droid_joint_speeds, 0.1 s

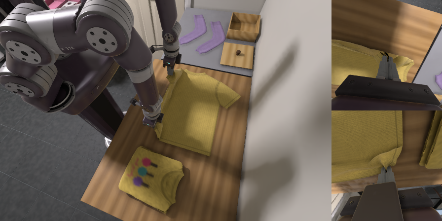R joints -17 46 26 107 -150 -9 167, 335 -86 69, -14 4 -99, 0 -100 -4, 4. L joints 0 18 47 105 1 13 2, 336 187 133, -6 0 -100, -4 100 0, 4. Torso joints 810. Base. Camera 534 -334 728, -22 44 -87, 94 33 -7

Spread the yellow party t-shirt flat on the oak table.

[0.08, 0.33, -0.77, 0.17, -0.29, -0.36, 0.00, 0.97, 0.00, 0.20, -0.25, -0.36, 0.03, 0.43, -0.39, 0.97, -0.038, 0.000, 0.000, 0.00]
